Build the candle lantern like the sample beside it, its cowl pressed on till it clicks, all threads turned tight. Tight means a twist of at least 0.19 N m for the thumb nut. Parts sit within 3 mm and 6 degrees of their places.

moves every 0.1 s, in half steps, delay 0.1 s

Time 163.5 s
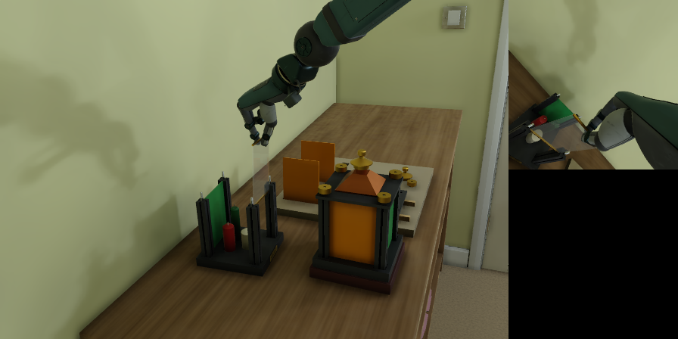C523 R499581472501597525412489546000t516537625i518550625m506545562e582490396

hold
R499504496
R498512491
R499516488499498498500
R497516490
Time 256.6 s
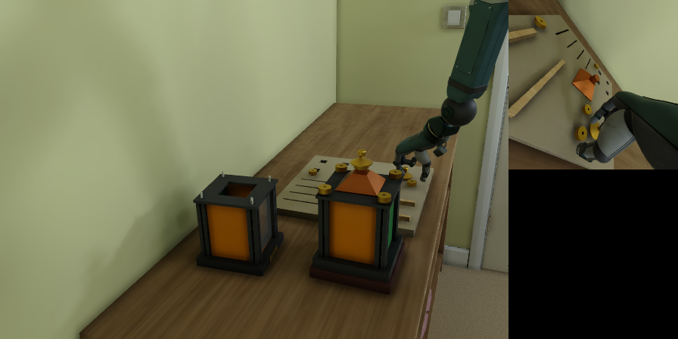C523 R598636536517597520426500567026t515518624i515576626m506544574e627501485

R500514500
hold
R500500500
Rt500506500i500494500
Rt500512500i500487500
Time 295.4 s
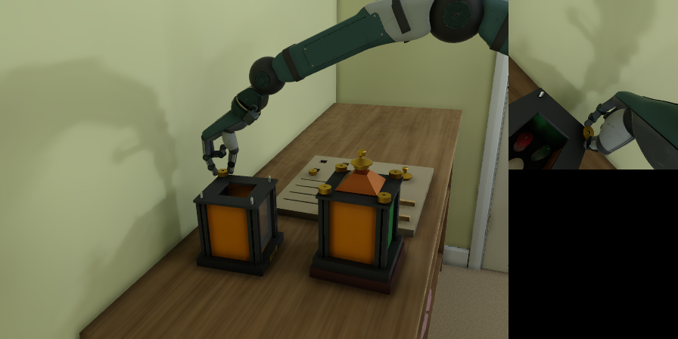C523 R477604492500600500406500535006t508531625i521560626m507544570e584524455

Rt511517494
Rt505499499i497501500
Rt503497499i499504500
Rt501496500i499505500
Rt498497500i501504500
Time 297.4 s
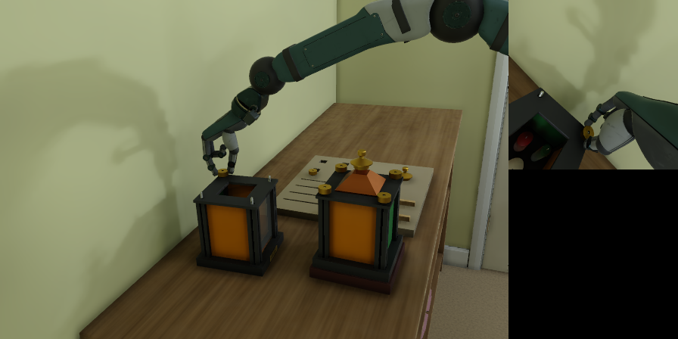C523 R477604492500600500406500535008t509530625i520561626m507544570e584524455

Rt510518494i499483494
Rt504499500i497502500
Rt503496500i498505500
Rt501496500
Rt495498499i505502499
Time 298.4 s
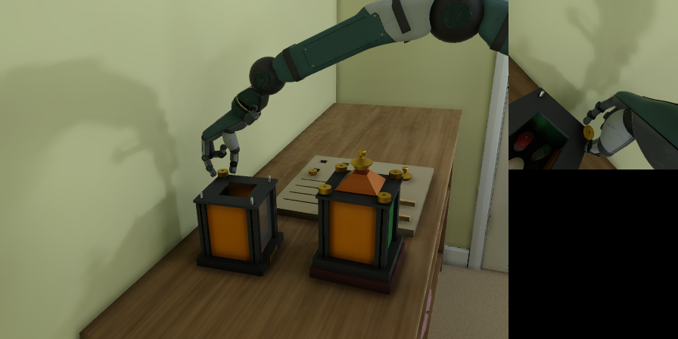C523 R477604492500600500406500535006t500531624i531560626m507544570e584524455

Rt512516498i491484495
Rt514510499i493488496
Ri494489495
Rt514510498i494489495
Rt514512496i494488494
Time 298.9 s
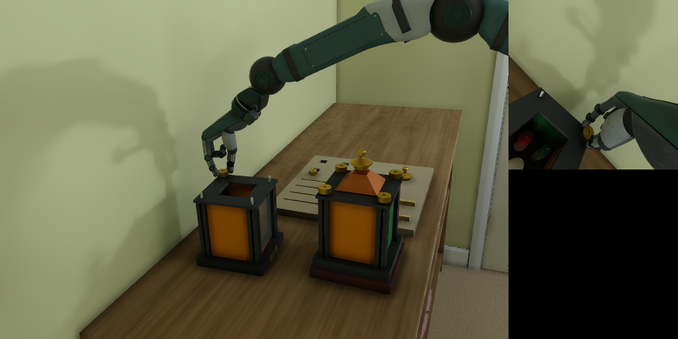C523 R477604492500600500406500535002t505533625i527557626m507544570e584524455

Rt513513495i494487494
Rt513514495i494486494
Rt512515494
Rt511517494i496485494
hold
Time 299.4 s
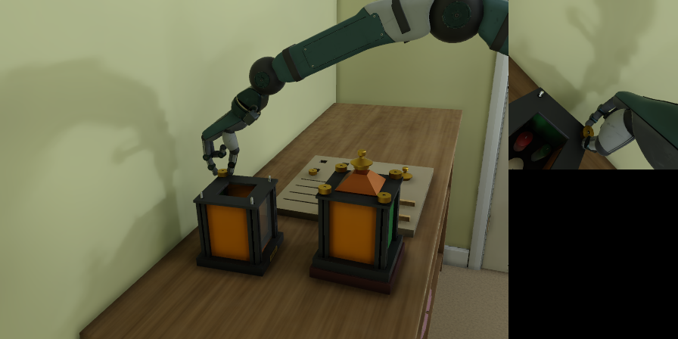C523 R477604492500600500406500535008t513530625i519561626m507544570e584524455

Rt503499500i497502500
Rt501496500i498504500
Rt501495500i499505500
Rt497497500i502503500
Rt490500500i509500500
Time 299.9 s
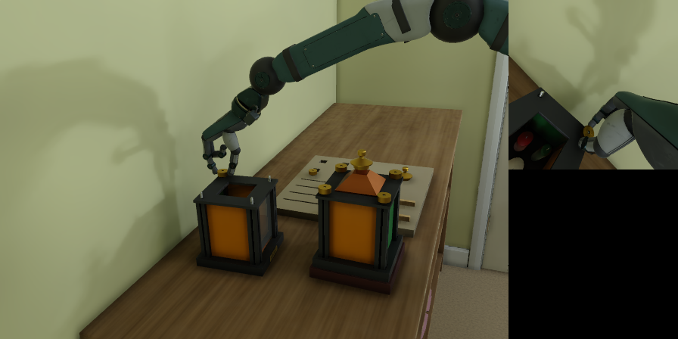C523 R477604491500600500406500535014t516526625i515566626m507544570e584524455

Rt485504500i514496500
Rt485507499i514493499
Rt493509499i507492499
Rt503512499i498489498
Rt511515498i492485496
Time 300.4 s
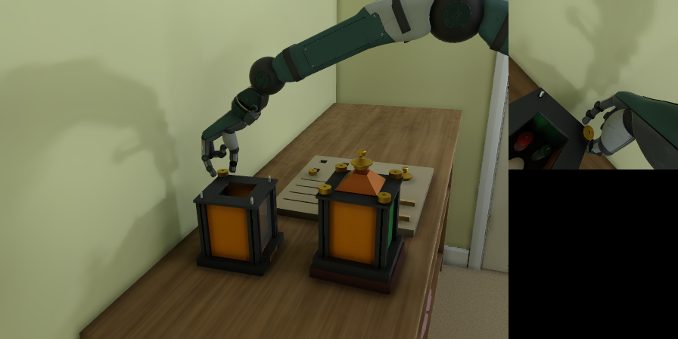C523 R477604492500600500406500535004t500532624i531559625m507544570e584524455

Rt513515498i492485495
Rt514509499i494489496
Ri494489495
Rt514510498
Rt513512496i493488494
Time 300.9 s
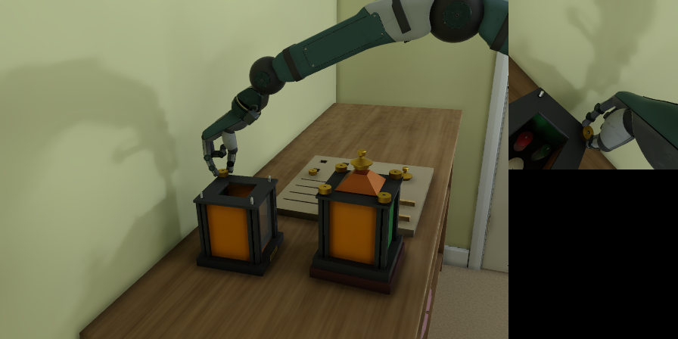C523 R477604492500600500406500535002t505534625i527558626m507544570e584524455

Rt514513495
Ri494486494
Rt513516494i495485494
hold
Rt510518494
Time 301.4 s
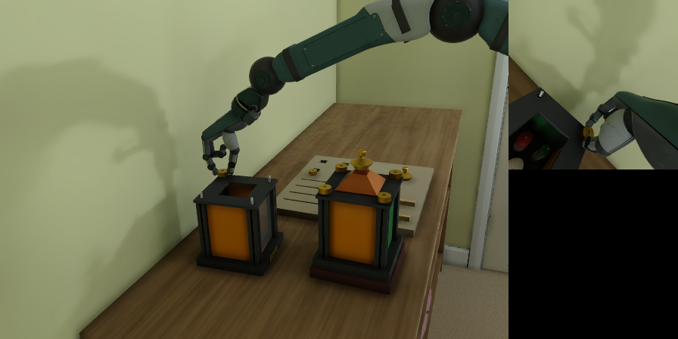C523 R477604492500600500406500535008t512530625i517562626m507544570e584524455

Rt503498500i499503500
Rt501495499i499505500
Rt499495500i501505500
R500500500t493498500i506502500
Rt487502500i512498500
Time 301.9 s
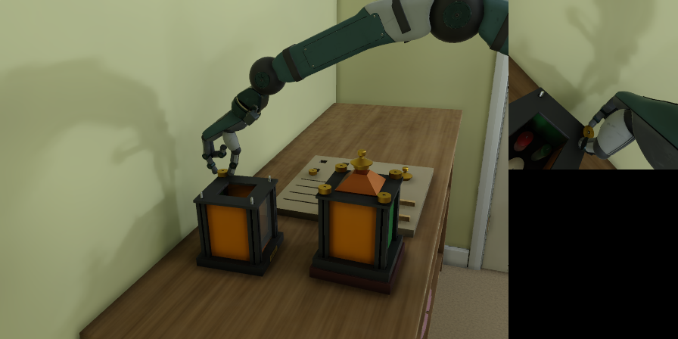C523 R477604492500600500406500535015t516525624i516567626m507544570e584524455

Rt484507500i514493500
Rt489509500i510492500
Rt499511500i502490499
Rt509514498i495486496
Rt513515497i492484494
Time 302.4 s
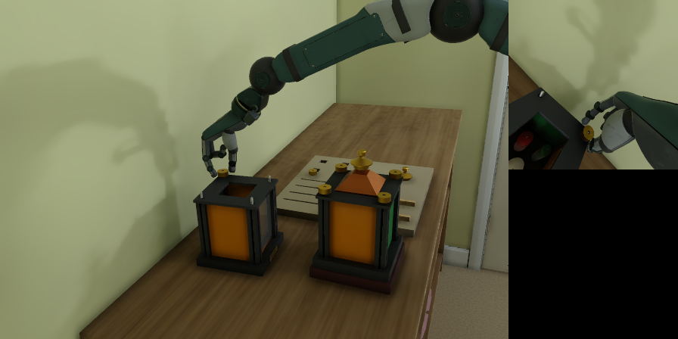C523 R477604492500600500406500535002t501534625i530558625m507544570e584524455

Rt514510499i493488496
Rt513510499
Rt514510498i493488495
Rt514512496i493487494
Rt514513495
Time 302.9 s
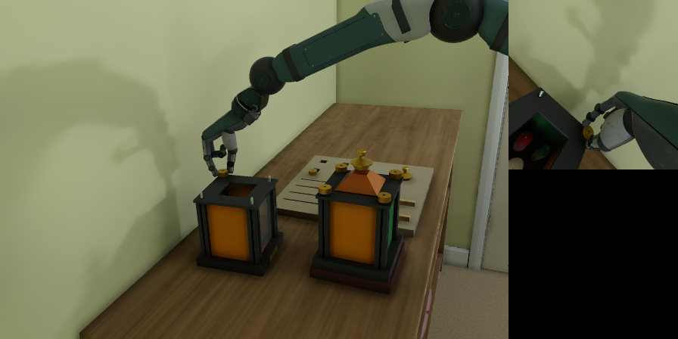C523 R477604492500600500406500535003t505533625i526558626m507544570e584524455

Rt514514495i494486494
Rt514516495i495485494
Rt513517494
Ri498484494
Rt504499499i496502499
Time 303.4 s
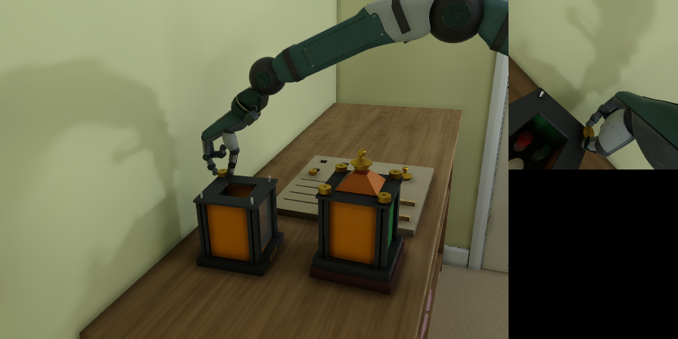C523 R477604492500600500406500535009t513529625i518562626m507544570e584524455

Rt502496500i497504500
Rt500496500i498505500
Rt496497500i504503500
Rt489500500i510499500
Rt485505500i514495500
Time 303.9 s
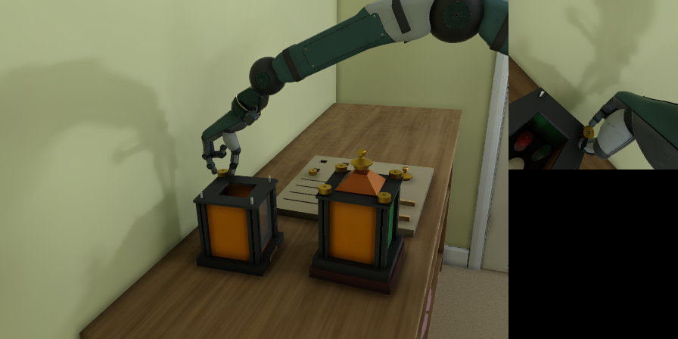C523 R477604492500600500406500535015t514525624i517567626m507544570e584524455

Rt486508500i513492500
Rt495510500i506491499
Rt505513499i497487497
Rt512516498i491484495
Rt515510499i492488496
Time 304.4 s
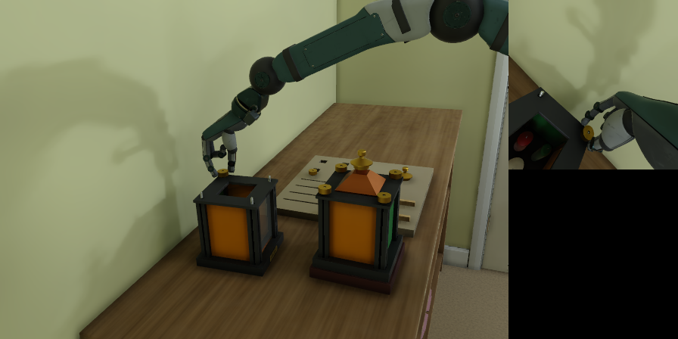C523 R477604492500600500406500535000t501535625i530556625m507544570e584524455

hold
Rt514510498i494488495
Rt514512496i494488494
Ri494487494
Rt514515495i494486494
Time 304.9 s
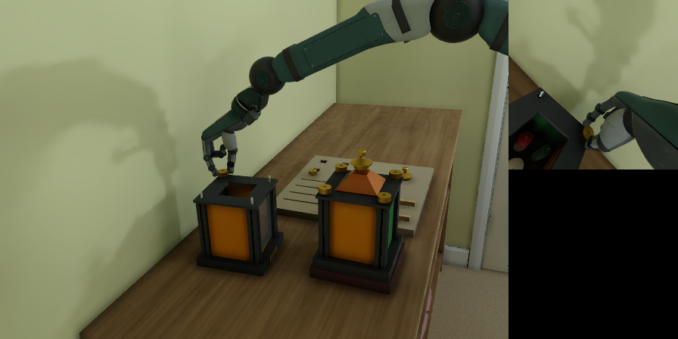C523 R477604491500600500406500535005t506531625i525559626m507544570e584524455

Rt513516494i495485494
Ri496485494
Ri497484494
Rt503500500i496501500
Rt502497500i497504500
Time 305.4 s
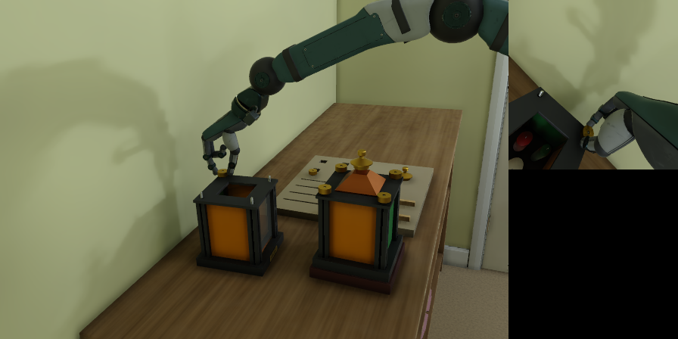C523 R477604492500600500406500535009t515529625i516562626m507544570e584524455

Rt501495500i499505500
Rt499497499i502504499
Rt492499500i508501500
Rt486504500i513497500
Rt485507500i514493500
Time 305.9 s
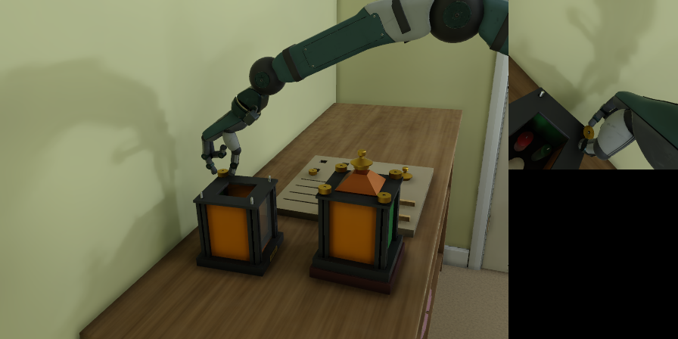C523 R477604492500600500406500535016t511525624i520567626m507544570e584524455

Rt491509500i509492500
Rt501511499i500489498
Rt510515498i493485496
Rt513515497i491484494
R500500500t514509499i494489496
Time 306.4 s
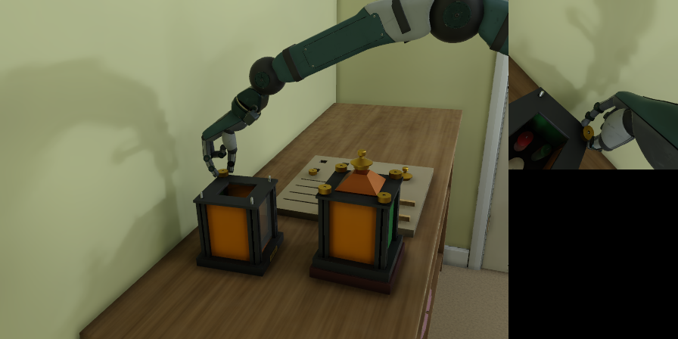C523 R477604492500600500406500535000t502536624i528556625m507544570e584524455

Ri494489496
Rt514510498i494489495
Rt514511496i493488494
Rt514512495
Rt515514495i494487494
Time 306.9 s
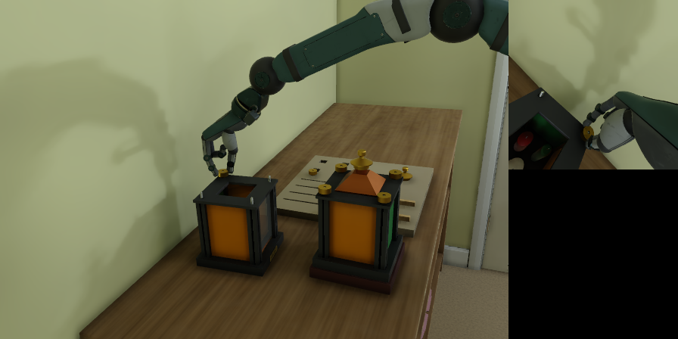C523 R477604491500600500406500535004t505533624i524559626m507544570e584524455

Rt514515495
Rt513516495i496485495
hold
Rt506498500i497503500
Rt506495500i499506500
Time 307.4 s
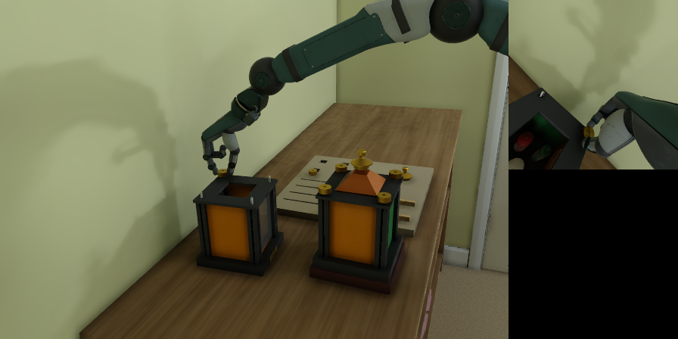C523 R477604491500600500406500535008t511530624i516562626m507544570e584524455

Rt504495500
Rt497497500i505503500
Rt489501500i511498500
Rt485506500i515494500
Rt488509500i511492500
